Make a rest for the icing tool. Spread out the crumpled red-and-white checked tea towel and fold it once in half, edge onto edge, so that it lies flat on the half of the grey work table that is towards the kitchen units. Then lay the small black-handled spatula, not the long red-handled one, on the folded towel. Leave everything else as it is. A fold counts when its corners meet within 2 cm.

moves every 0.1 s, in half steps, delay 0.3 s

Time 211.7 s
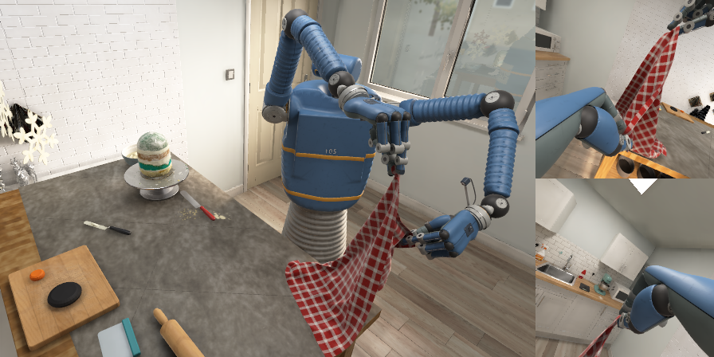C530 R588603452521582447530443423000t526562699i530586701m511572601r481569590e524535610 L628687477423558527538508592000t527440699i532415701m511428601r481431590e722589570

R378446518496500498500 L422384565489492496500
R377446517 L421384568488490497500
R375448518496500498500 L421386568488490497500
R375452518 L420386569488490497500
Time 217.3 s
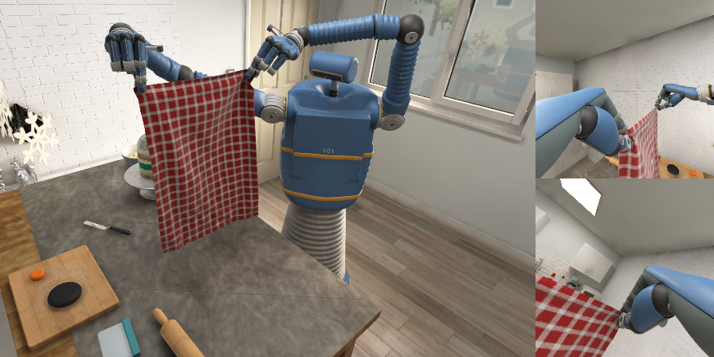C530 R411570490526571434526429434000t526562699i530586701m511572601r481569590e408599642 L487574557440568459498550587000t527440699i532415701m511428601r481431590e638535603

hold
hold
hold
hold
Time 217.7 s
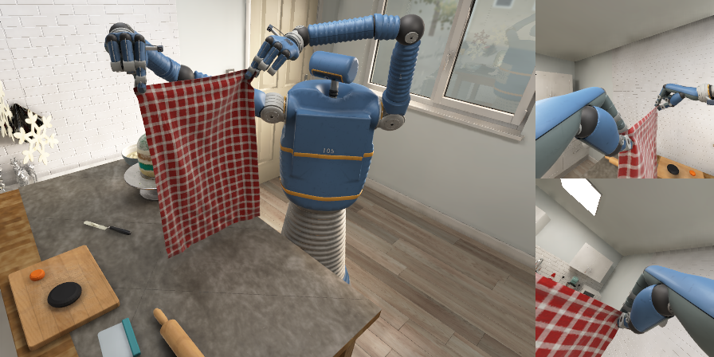C530 R411571490526571434526429434000t526562699i530586701m511572601r481569590e408599642 L487574557440569459498550587000t527440699i532415701m511428601r481431590e638535603

hold
hold
hold
hold
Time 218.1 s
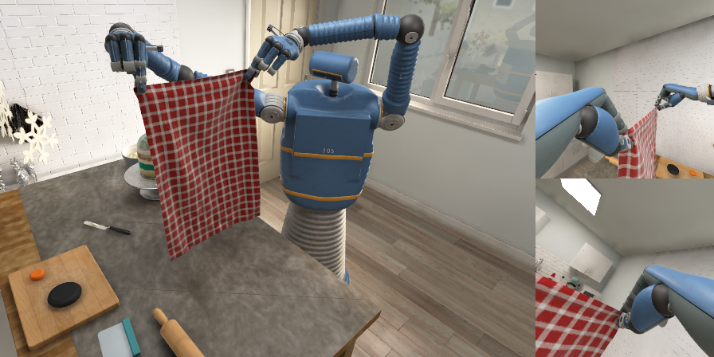C530 R411571490526571434526429434000t526562699i530586701m511572601r481569590e408599642 L487574557440569459498550587000t527440699i532415701m511428601r481431590e638535603

hold
hold
hold
hold
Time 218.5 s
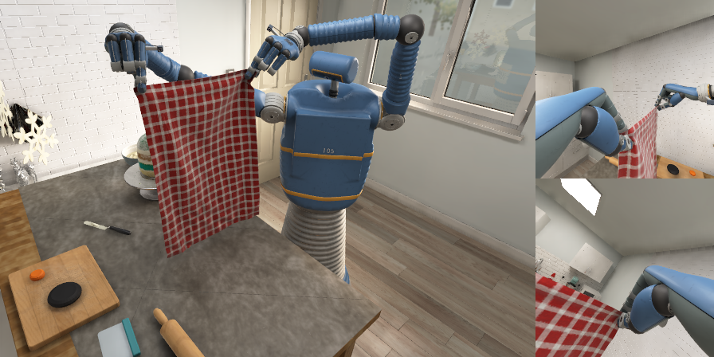C530 R411571490526571434526429434000t526562699i530586701m511572601r481569590e408599642 L487574557440569459498550587000t527440699i532415701m511428601r481431590e638535603

hold
hold
hold
hold
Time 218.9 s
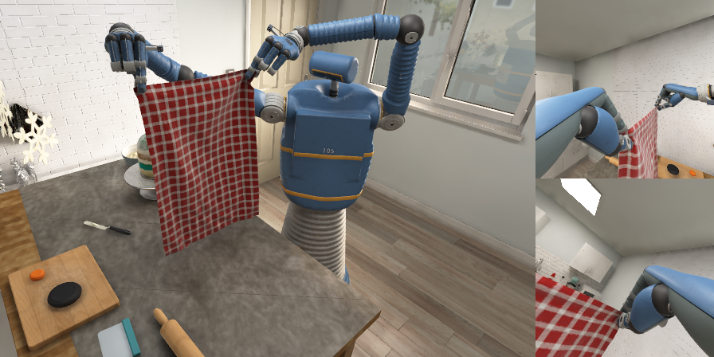C530 R411570490526571434526429434000t526562699i530586701m511572601r481569590e408599642 L487574557440569459498550587000t527440699i532415701m511428601r481431590e638535603

hold
hold
hold
hold
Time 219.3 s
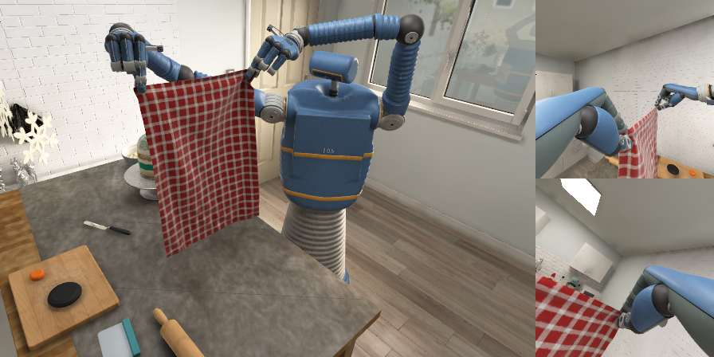C530 R411571490526571434526429434000t526562699i530586701m511572601r481569590e408599642 L487574557440569459498550587000t527440699i532415701m511428601r481431590e638535603

hold
hold
hold
hold
